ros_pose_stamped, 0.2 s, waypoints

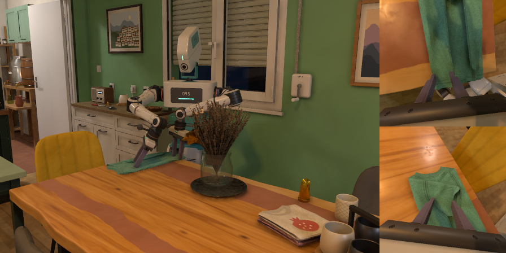R 561 -165 786, 5 -52 -85, -89 -40 19, 55. L 362 4 779, -7 -12 -99, -52 -84 14, 44. Base. Camera 2194 561 1342, -95 -25 -20, -25 97 0
right_pose: {position: {x: 0.5607, y: -0.1651, z: 0.7863}, orientation: {x: 0.822, y: -0.501, z: 0.164, w: 0.215}}
right_gripper: {position: 0.0546}
left_pose: {position: {x: 0.3623, y: 0.0036, z: 0.7794}, orientation: {x: 0.959, y: -0.275, z: -0.017, w: 0.070}}
left_gripper: {position: 0.0438}
base: {forward: 0.0000, left: 0.0000, turn_left: 0.000}

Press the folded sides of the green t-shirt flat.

right_pose: {position: {x: 0.5566, y: -0.1671, z: 0.7824}, orientation: {x: 0.821, y: -0.507, z: 0.162, w: 0.206}}
right_gripper: {position: 0.0616}
left_pose: {position: {x: 0.3601, y: 0.0003, z: 0.7774}, orientation: {x: 0.960, y: -0.275, z: -0.016, w: 0.056}}
left_gripper: {position: 0.0498}
